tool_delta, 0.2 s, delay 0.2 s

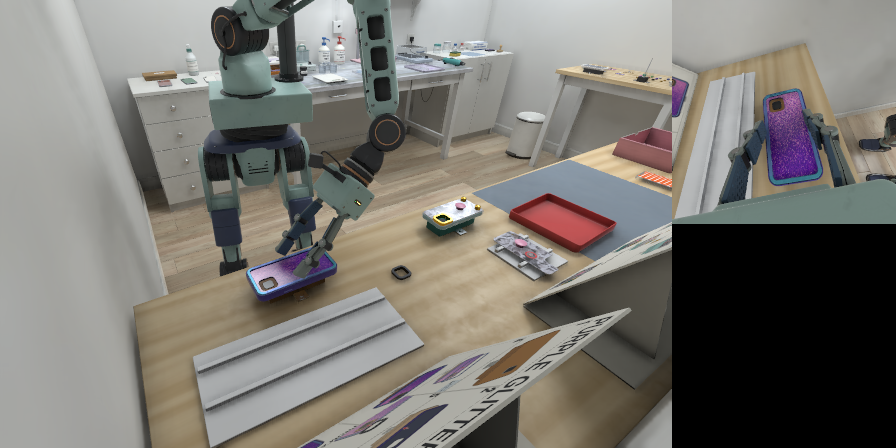R -74 422 509, -60 71 -38, -54 0 84, 66. Camera 498, 1 57 83, 100 -1 0

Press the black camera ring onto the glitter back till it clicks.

R516498474513500488500
